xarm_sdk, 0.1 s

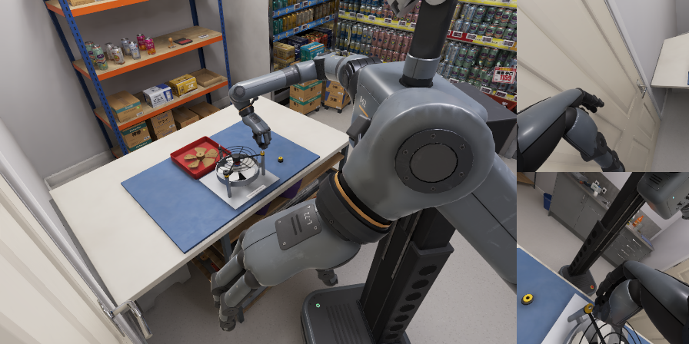R 350 -455 195, -1 1 -100, -59 80 1, 16, tips 17 29 123, 25 60 125, 6 63 125, -14 43 56. L 429 416 615, 0 0 -100, -100 0 0, 96, tips 17 13 122, 29 -106 123, 6 -107 125, -18 -107 121. Base. Camera 459 601 946, -6 -76 -65, -99 12 -5
right.set_servo_cartesian([349.7, -454.9, 195.2, 179.3, -0.1, -143.5])
right.set_gripper_position(144)
right.move_thumb(17.3, 28.9, 123.2)
right.move_index(24.7, 60.4, 124.6)
right.move_middle(5.6, 63.0, 124.8)
right.move_ring(-13.5, 42.5, 56.3)
left.set_servo_cartesian([429.3, 416.1, 615.4, 180.0, 0.0, -90.0])
left.set_gripper_position(850)
left.move_thumb(16.9, 12.7, 121.9)
left.move_index(29.1, -106.0, 123.5)
left.move_middle(5.6, -106.9, 124.6)
left.move_ring(-18.0, -107.0, 121.0)
base.move(0.0, 0.0, 0.0)

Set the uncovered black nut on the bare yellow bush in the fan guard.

right.set_servo_cartesian([348.3, -456.2, 190.1, 179.3, -0.1, -143.6])
right.set_gripper_position(13)
right.move_thumb(18.3, 40.5, 120.1)
right.move_index(24.3, 54.5, 122.6)
right.move_middle(5.6, 57.0, 122.3)
right.move_ring(-13.4, 42.4, 56.5)
left.set_servo_cartesian([429.2, 416.1, 615.5, 180.0, 0.0, -90.0])
